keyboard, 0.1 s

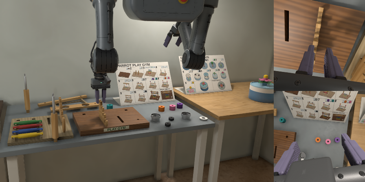R 222 181 1705, -31 87 39, 79 0 62, 94. L -182 464 1408, 0 100 0, -93 0 -36, 25. Base. Camera 615, 1 28 96, 100 -3 0

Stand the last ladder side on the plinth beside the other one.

L> a23 r3 w4 z11
